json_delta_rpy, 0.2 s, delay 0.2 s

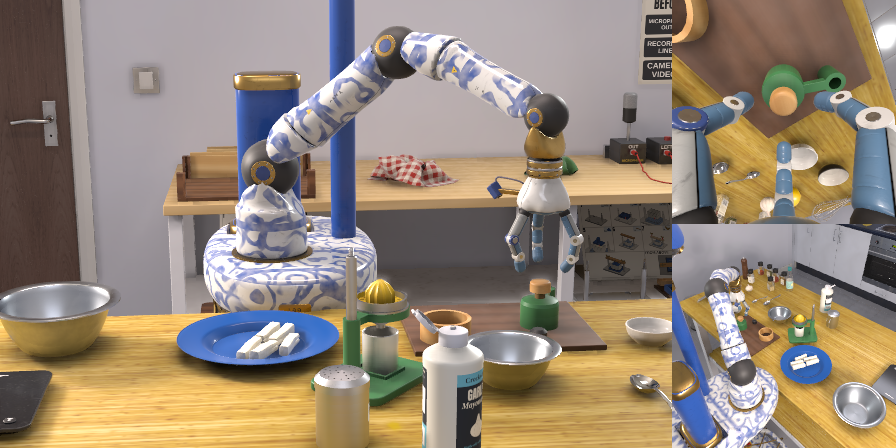R 369 458 126, 0 0 -100, -40 92 0, 69, tips 0 -42 147, 37 21 147, -37 21 147. Base. Camera 2168 -21 641, -97 7 -24, 7 100 -1

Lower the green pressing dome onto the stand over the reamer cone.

{"arm": {"position": {"x": 0.1, "y": -0.2, "z": -14.0}, "rotation": {"roll": 0.0, "pitch": 0.0, "yaw": 0.2}, "grip": 0.37, "thumb": {"thumb_x": 0.0, "thumb_y": 3.0, "thumb_z": 0.0}, "index": {"index_x": -2.9, "index_y": -1.7, "index_z": 0.1}, "middle": {"middle_x": 2.6, "middle_y": -0.6, "middle_z": 0.1}}}
